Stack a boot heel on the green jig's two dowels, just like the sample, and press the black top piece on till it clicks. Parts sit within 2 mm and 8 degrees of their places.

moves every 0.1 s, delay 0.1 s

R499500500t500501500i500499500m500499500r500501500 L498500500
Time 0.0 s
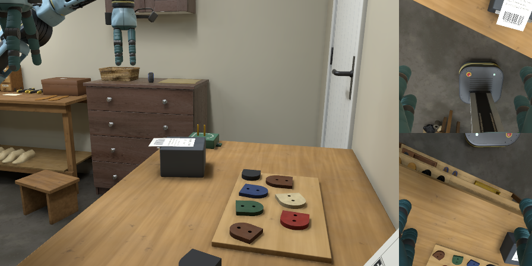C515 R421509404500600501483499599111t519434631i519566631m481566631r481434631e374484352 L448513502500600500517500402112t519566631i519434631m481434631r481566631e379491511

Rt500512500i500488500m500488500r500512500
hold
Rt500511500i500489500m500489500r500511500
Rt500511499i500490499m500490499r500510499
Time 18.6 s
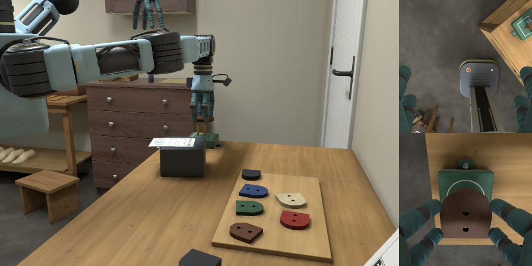C515 R502560532500600500477500403050t519467631i519534631m481535631r481465631e477508459 L454488574500600500557500418112t519566631i519434631m481434631r481566631e388466552

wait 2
R498500499
R496501500
R495503500
R495504500
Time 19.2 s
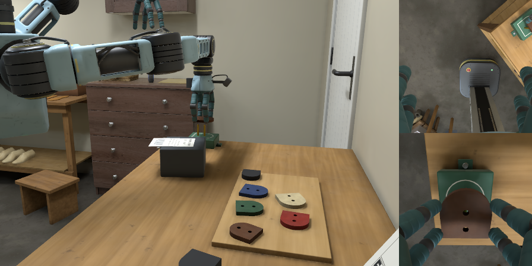C515 R501560532500600500477500403050t519467631i519534631m481535631r481465631e477508459 L454488574500600500557500418112t519566631i519434631m481434631r481566631e388466552

R496505500
R497506500
R498507500
R499507499
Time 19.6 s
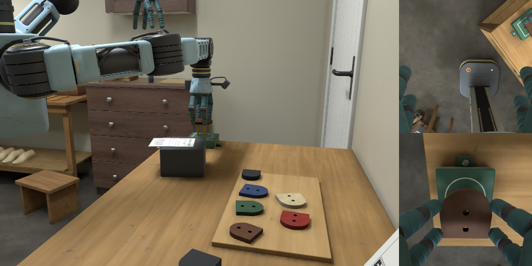C515 R500563533500600500477500403050t519467631i519534631m481535631r481465631e477509459 L454488574500600500557500418112t519566631i519434631m481434631r481566631e388466552

R499508499
R499509499
R499511499
R499513499
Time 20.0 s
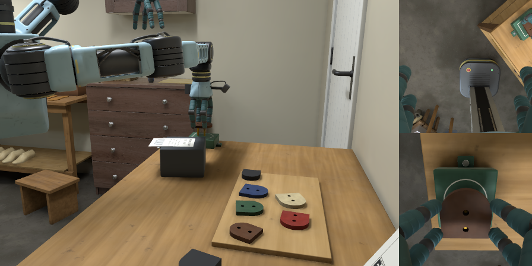C515 R500566533500600500477500403050t519467631i519534631m481535631r481465631e478510459 L454488574500600500557500418112t519566631i519434631m481434631r481566631e388466552

R499515499
R499516499
R499514499
R499511499
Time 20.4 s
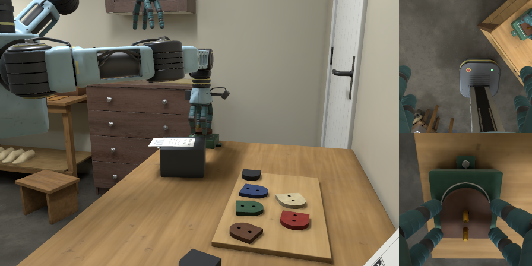C515 R500572533500600500477500403050t519467631i519534631m481535631r481465631e478513459 L454488574500600500557500418112t519566631i519434631m481434631r481566631e388466552

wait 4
Rt500502500i500498500m500498500r500503500
Rt500501500i500501500m500501500r500501500
Rt500498500i500502500m500502500r500498500
Rt500495500i500504500m500504500r500495500
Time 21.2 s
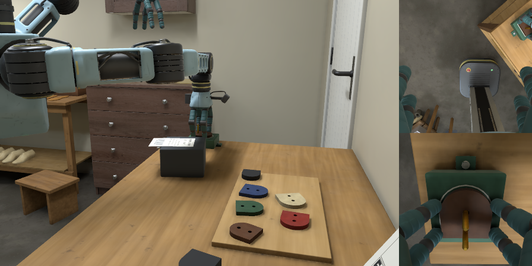C515 R500573533500600500477500403052t519467631i519535631m481536631r481465631e478513459 L454488574500600500557500418112t519566631i519434631m481434631r481566631e388466552

Ri500504500m500504500
Rm500502500
Rt500498500r500499500
hold
R499496499
R499491499
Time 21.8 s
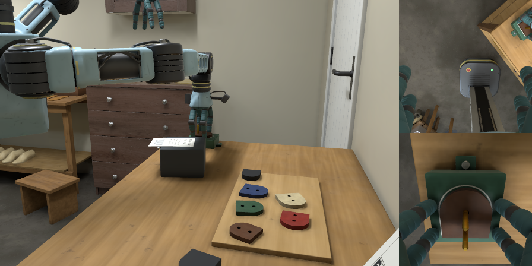C515 R500573533500600500477500403061t519462631i519539631m481539631r481461631e478513459 L454488574500600500557500418112t519566631i519434631m481434631r481566631e388466552

R499480499
R500468498
R503457489500499500500
R509451475500498500500
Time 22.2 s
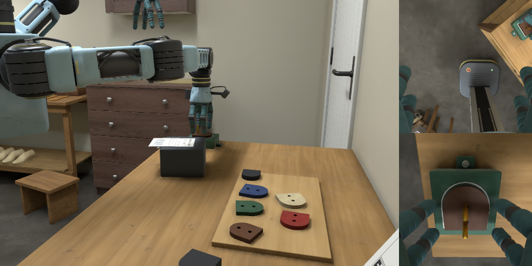C515 R500566533500600500477500403061t519461631i519539631m481539631r481461631e478509458 L454488574500600500557500418112t519566631i519434631m481434631r481566631e388466552

R516457459500496500500e512478464
R522472444500496500500
R526487434500495500500
R527497429499495501500
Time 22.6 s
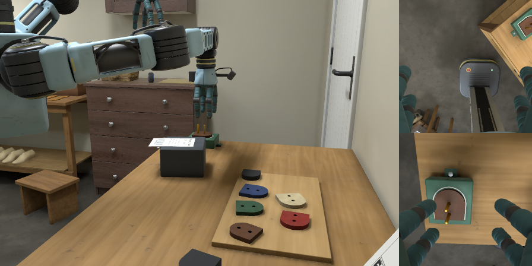C515 R506553519500600501481501402061t519461631i519539631m481539631r481461631e483504442 L454488574500600500557500418112t519566631i519434631m481434631r481566631e388465552

R528500429499495501500
R528500429499495501500
R528500429499495500500
R527500429499494500500
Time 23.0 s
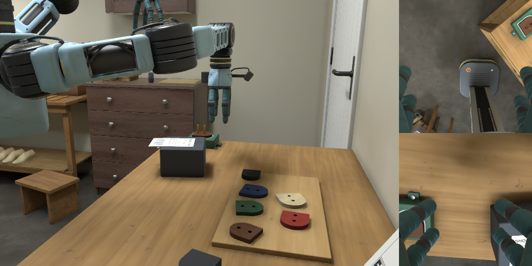C515 R516553495500600501487501401061t519461631i519539631m481539631r481461631e485505422 L454488573500600500557500418112t519566631i519434631m481434631r481566631e388465552

R527500429499494500500
R527500430499495500500
R527500430499495500500
R527500431499495500500
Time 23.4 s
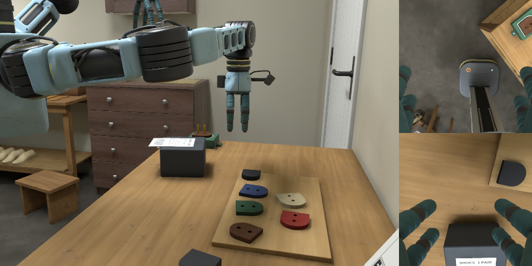C515 R526553471500600501493501400061t519461631i519539631m481539631r481461631e482507406 L454488573500600500557500418112t519566631i519434631m481434631r481566631e388465552

R527499430499495500500
R527499430499495500500
R527500431500495500500
R527501431500495500500
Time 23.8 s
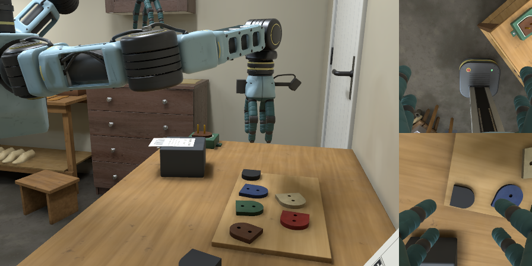C515 R536553447499600500499500400061t519461631i519539631m481539631r481461631e478509396 L454488573500600500557500418112t519566631i519434631m481434631r481566631e388465552

R525509434499495499500e493501487
R523521440499494499500
R518532453499494499500
R512538468499495499500
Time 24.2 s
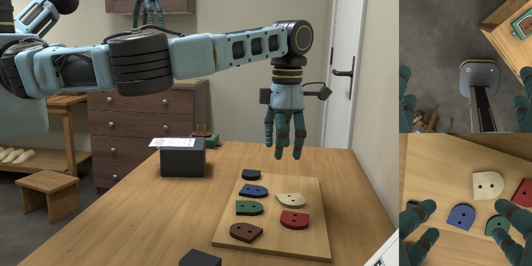C515 R545557425499600501506501400061t519461631i519539631m481539631r481461631e475510392 L454488573500600500557500418112t519566631i519434631m481434631r481566631e388466552

R506534483499496499500
R502525493499497499500
R499514498
R499506500
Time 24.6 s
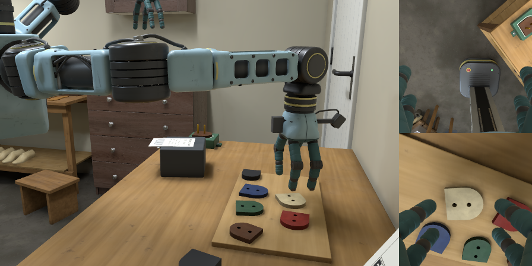C515 R547568419500600500511500401061t519461631i519539631m481539631r481461631e475513391 L454488573500600500557500418112t519566631i519434631m481434631r481566631e388466552

hold
hold
hold
hold
hold
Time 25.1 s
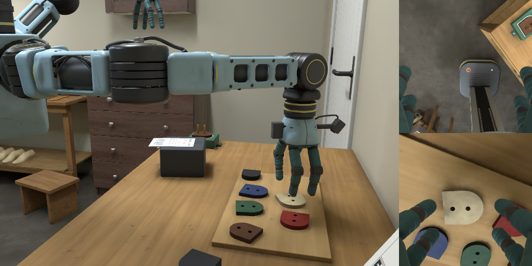C515 R547569419500600500511500401061t519461631i519539631m481539631r481461631e475513391 L454488573500600500557500418112t519566631i519434631m481434631r481566631e388466552

R498498501
hold
R498498501
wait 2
R498503502t500503500i500496500m500495500r500504500
R497508503500499500500t500509499i500486498m500486498r500514498
R497514504t500505500i500493500m500493500r500507500
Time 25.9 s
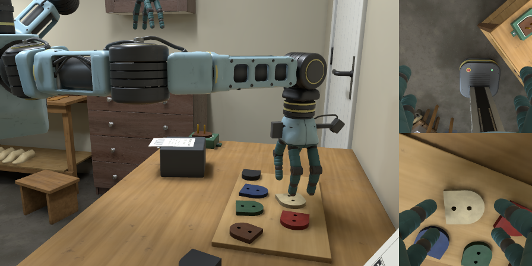C515 R547570419500600500511500401054t519465631i519535631m481534631r481465631e475513391 L454488573500600500557500418112t519566631i519434631m481434631r481566631e388466552

R497516504t500498500i500502500m500502500r500498500
R498516503
R498515501
R498512500t500499500
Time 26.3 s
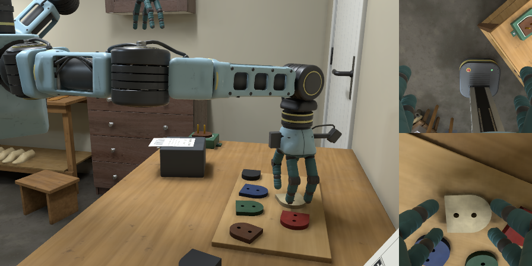C515 R547576420500600500512500401056t519463631i519536631m481535631r481464631e476515392 L454488573500600500557500418112t519566631i519434631m481434631r481566631e388466552

R498509500
hold
hold
hold
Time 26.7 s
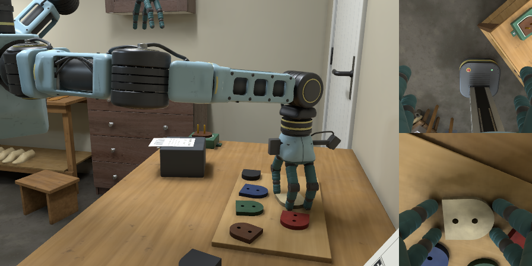C515 R547578420500600500512500401057t519463631i519537631m481536631r481464631e476515392 L454488573500600500557500418112t519566631i519434631m481434631r481566631e388466552

hold
Rt500505500i500495500m500495500r500505500
hold
Rt500505500
Rt500505500i500495500m500495500r500505500
Rt500505500i500495500m500500501r500505500
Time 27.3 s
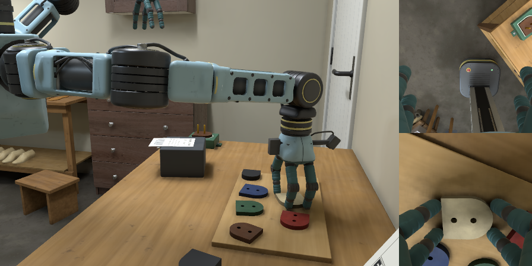C515 R547578420500600500512500401050t519467631i519534631m481532631r481466631e476515392 L454488573500600500557500418112t519566631i519434631m481434631r481566631e388466552

Rt500499500i500495500r500500501
Rt500502500i500496500m500496500r500503500
Rt500503499i500495499m500494499r500505499
R499501500i500496499
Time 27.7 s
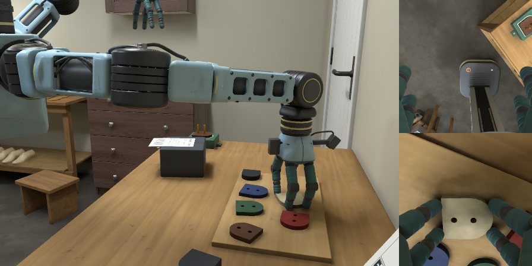C515 R547578420500600500512500401047t519468631i519532631m481532631r481467631e476515392 L454488573500600500557500418112t519566631i519434631m481434631r481566631e388466552

hold
Rt500503500
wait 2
R499495500
R499488500
R498475503500497500500
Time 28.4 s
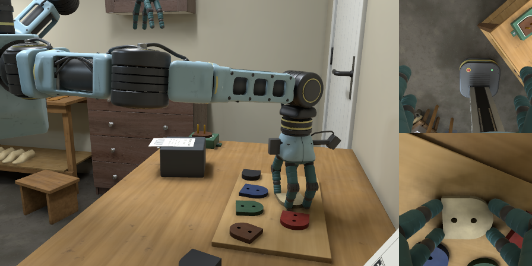C515 R547577420500600500512500401047t519469631i519532631m481532631r481467631e476515392 L455488573500600500557500418112t519566631i519434631m481434631r481566631e388466552

R495464507500494500500
R490455519500490500500
R485453533500486500500
R479463549500483500500
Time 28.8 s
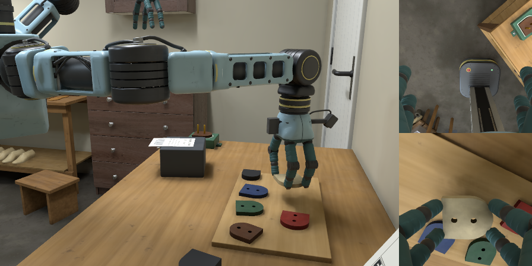C515 R544564426500600500522500402047t519469631i519532631m481532631r481467631e475512391 L454488573500600500557500418112t519566631i519434631m481434631r481566631e388466552

R474477562500481500500
R471489569500481500500e510493519
R469496572500480501500e512492525
R469499572500480501500
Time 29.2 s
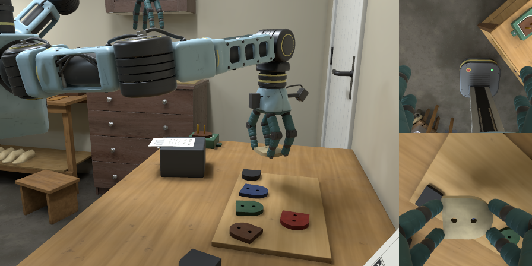C515 R537558444501600500540499409047t519469631i519532631m481532631r481467631e477510395 L454488573500600500557500418112t519566631i519434631m481434631r481566631e388466552

R468499572501480501500
R468500573501480500500
R468500573501480500500
R469500573501480500500
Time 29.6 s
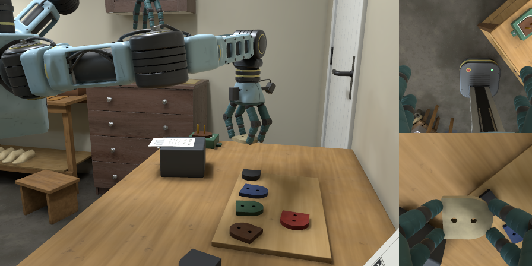C515 R526558472500600499563499423047t519469631i519532631m481532631r481467631e483508408 L454488573500600500557500418112t519566631i519434631m481434631r481566631e388466552

R469499572501480500500
R469499572501480500500
R468499572500481500500e502495558
R468499572500481500500
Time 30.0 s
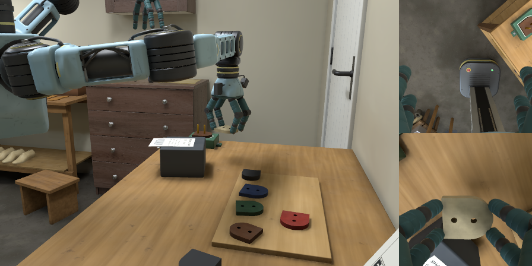C515 R515558497500600499580500439047t519469631i519532631m481532631r481467631e485507426 L454488573500600500557500418112t519566631i519434631m481434631r481566631e388466552

R469499572501480500500
R471499569501480500500
R473500564501480500500
R476503553501481500500
